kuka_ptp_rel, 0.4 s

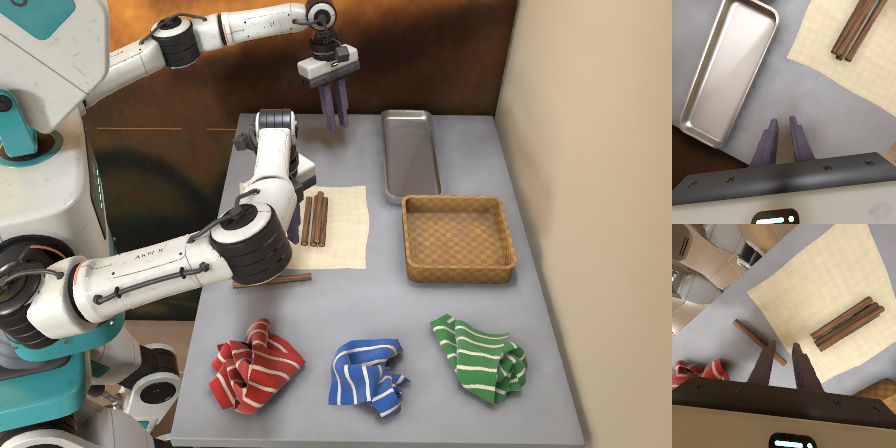R joints 109 17 -103 93 -73 82 -42, 443 -34 65, 0 0 -100, 91 42 0, 31. L joints 96 26 -89 37 -82 90 -63, 657 280 81, 10 -15 -98, -96 -27 -5, 21. Torso joints 302. Base. Camera 249 -898 938, 24 69 -68, 95 -32 0

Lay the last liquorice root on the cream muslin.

R: PTP_REL {A1 -0.48, A2 5.45, A3 1.10, A4 8.59, A5 -1.99, A6 0.08, A7 -12.53}
